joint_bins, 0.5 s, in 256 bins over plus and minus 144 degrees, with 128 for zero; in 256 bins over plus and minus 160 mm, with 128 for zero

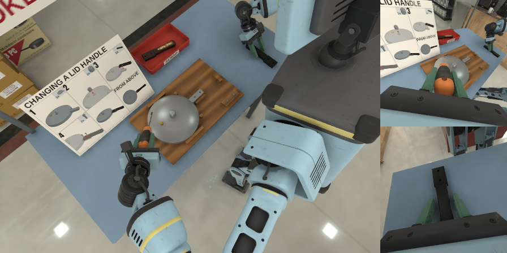R joints 73 60 -82 102 -76 100 -127, 289 -315 1, -67 14 -73, 20 98 0, 44. L joints 70 101 -64 118 -35 40 -68, 405 372 207, 47 -70 -53, -83 -56 1, 33. Torso joints 478. Base. Camera 147 487 952, 20 -29 -94, -83 -56 0

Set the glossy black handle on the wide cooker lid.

128 128 128 128 128 128 128 0 128 128 128 128 128 128 128 1 128 128 128 128
